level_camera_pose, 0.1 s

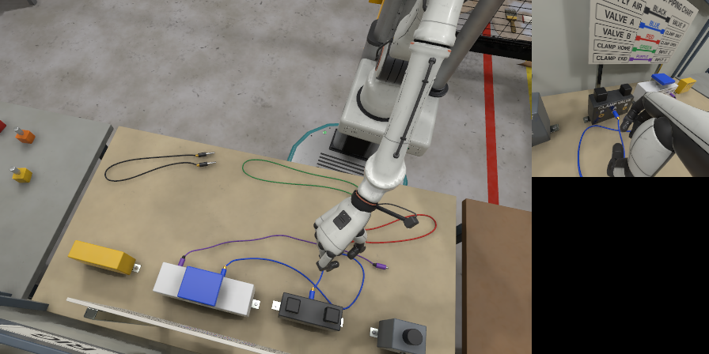R 201 945 191, 18 94 -28, -88 2 -48, 13, tips 24 42 155, 24 92 156, 9 61 105, -14 57 94, -30 55 85. Base. Camera 1875, -1 90 43, 100 1 0
R550736298518594472412502452013t500500500i500500500m500500500r500500500l500500500 B500500500

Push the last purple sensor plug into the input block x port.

R555736299522594475421502439013i500499500r500500499
